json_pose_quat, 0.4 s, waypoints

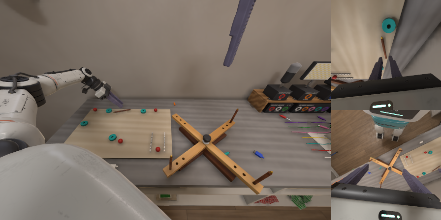R 372 8 474, 0 0 -100, 0 100 0, 128. L 451 646 72, 39 -32 -86, 62 78 0, 24. Base. Head 36 40. Camera 139 49 528, 62 44 -64, 58 -81 0
{"right": {"position": [0.372, 0.008, 0.474], "rotation": [0.000, 0.000, 1.000, 0.000], "gripper": 0.128}, "left": {"position": [0.451, 0.646, 0.072], "rotation": [0.245, 0.318, 0.912, -0.088], "gripper": 0.024}, "base": [0.000, 0.000, 0.000], "head": [0.620, 0.700]}

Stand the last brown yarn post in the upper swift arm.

{"right": {"position": [0.372, 0.007, 0.474]}, "left": {"position": [0.448, 0.644, 0.028], "rotation": [0.242, 0.314, 0.914, -0.083]}}
